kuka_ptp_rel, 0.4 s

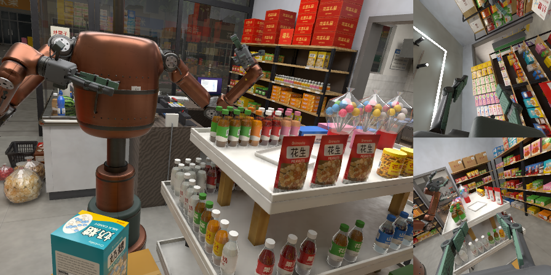R joints 27 39 -5 107 -78 67 -38, 514 -84 1435, 25 94 -24, 96 -27 -6, 80. L joints -2 46 49 112 -55 62 12, 406 436 1617, 72 -66 22, 53 32 -78, 80. Torso joints 691. Camera 1469 -173 1585, -86 41 -30, 40 91 12

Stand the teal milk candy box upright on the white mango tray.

R: PTP_REL {A1 -1.12, A2 -0.28, A3 -3.35, A4 1.08, A5 -4.75, A6 -3.02, A7 9.25}
L: PTP_REL {A1 2.98, A2 1.29, A3 -4.75, A4 0.67, A5 2.58, A6 -6.47, A7 13.60}
